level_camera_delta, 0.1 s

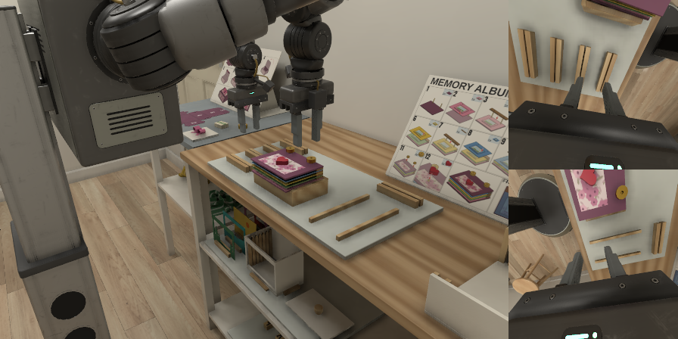R 100 309 838, 0 100 2, 85 0 53, 41. L -34 379 1149, 0 100 0, -84 0 -55, 36. Base. Camera 512, -2 41 91, 100 5 0

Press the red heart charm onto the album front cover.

done
